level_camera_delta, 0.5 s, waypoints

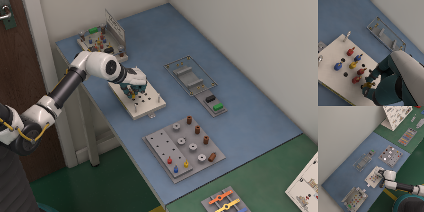R -93 1099 1066, 0 100 0, 81 0 58, 1, tips 15 35 125, 16 58 126, 7 45 63, -10 42 56, -22 42 51. Base. Camera 1145, 0 74 68, 100 1 0

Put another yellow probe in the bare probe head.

R499512500500500500499t501511496i502487495m500500500r500499501l500500500 B500500500
